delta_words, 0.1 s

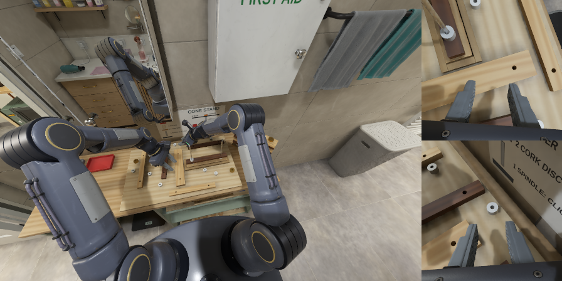R -178 667 557, -67 71 22, 31 0 95, 34. L -201 645 380, 44 89 -8, -18 0 -98, 40. Base. Camera 742, 0 76 65, 100 0 0

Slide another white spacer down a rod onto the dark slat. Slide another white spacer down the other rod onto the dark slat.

R left 3 down 3 away 3 tipaway 0 L left 24 up 1 near 14 tipaway 1 cw 10 tipleft 3
